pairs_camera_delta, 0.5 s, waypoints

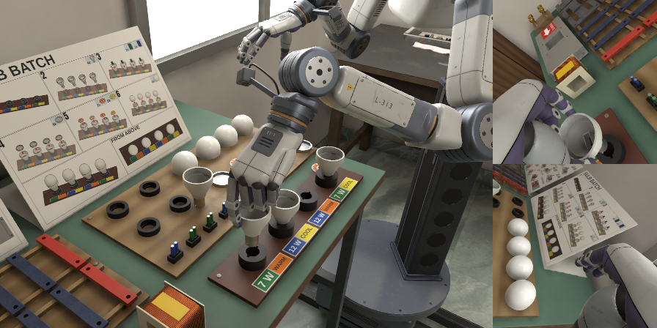R 47 -255 1066, -31 87 39, -83 -5 -55, 96, tips 15 -12 123, 21 106 124, 4 106 125, -13 107 122, -28 104 102. L 8 70 648, -2 83 55, 63 -42 66, 36, tips 15 -12 124, 15 -81 125, 7 -45 63, -10 -43 56, -22 -42 51. Base. Camera 1358, 1 -84 -55

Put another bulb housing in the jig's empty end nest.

R: position x=+0 y=+0 z=+0 thumb thumb_x=+0 thumb_y=+0 thumb_z=+0 ring ring_x=+0 ring_y=+0 ring_z=+0 | L: position x=+3 y=+7 z=+7 rotation rx=-0.4 ry=-4.2 rz=-3.1 grip=-15 thumb thumb_x=+1 thumb_y=-13 thumb_z=-1 index index_x=+2 index_y=+12 index_z=-1 middle middle_x=+0 middle_y=+0 middle_z=+1 ring ring_x=+0 ring_y=+0 ring_z=+0 little little_x=+0 little_y=+0 little_z=+0 | base forward=+0 left=+0 turn_left=+0.0
